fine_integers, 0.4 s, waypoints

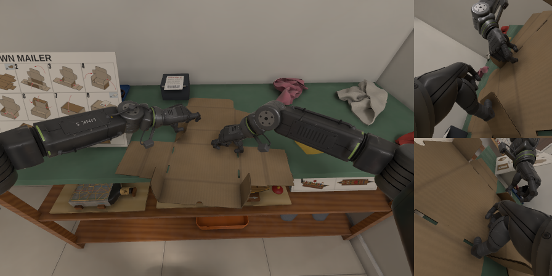R 547 -82 5, 11 2 -99, 21 98 4, 30, tips 14 10 91, 13 69 91, 5 37 62, -8 34 55, -18 33 50. L 616 39 60, 40 -42 -82, -14 85 -50, 31, tips 13 -9 91, 13 -69 91, 5 -36 62, -9 -33 56, -18 -33 50. Base. Head -2 45. Camera 136 -3 487, 70 -2 -71, -3 -100 0
54717,-8214,500,3190,30131,434,3019,1395,999,9071,1307,6897,9136,514,3659,6229,-834,3369,5531,-1823,3272,5022,61611,3900,6025,-3362,26706,-6866,3076,1280,-926,9082,1280,-6887,9121,512,-3637,6240,-857,-3344,5581,-1764,-3302,4993,0,0,0,-295,7905

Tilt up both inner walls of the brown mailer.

52691,-11263,5765,1960,30353,943,3020,1295,999,9071,1307,6900,9131,515,3671,6292,-840,3319,5532,-1846,3270,4996,60162,9385,8738,-114,28338,-4399,2988,1280,-1022,9083,1259,-6895,9121,514,-3706,6168,-862,-3338,5570,-1736,-3304,5008,7,-17,-6,-280,7900
